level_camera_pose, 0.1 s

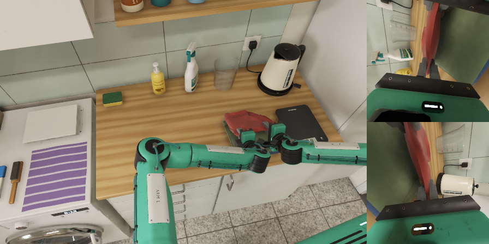R 337 904 593, -17 48 86, -8 -88 47, 8. L 222 904 558, -11 50 86, 7 87 -50, 9. Base. Camera 1871, -1 83 56, 100 2 0
R584726398483548586492412547008 L556726389489550586507587450009 B500500500

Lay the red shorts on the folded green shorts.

R585727398484548586492412547004 L555726389489550586507587450004
